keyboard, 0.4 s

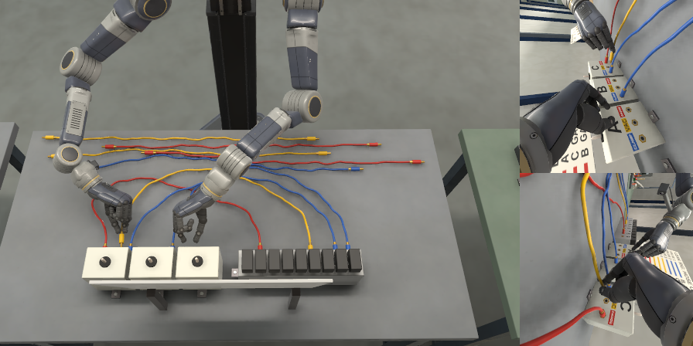R -380 1153 445, 7 62 -78, 100 -5 6, 0, tips 14 38 125, 16 55 126, 6 44 64, -10 43 57, -21 41 52. L -179 1089 395, -2 68 -73, 100 4 0, 7, tips 15 -31 124, 15 -63 126, 6 -44 74, -9 -40 66, -21 -39 59. Base. Camera 1202, 0 88 47, 100 0 0

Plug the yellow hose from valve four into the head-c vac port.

R> r1 s4
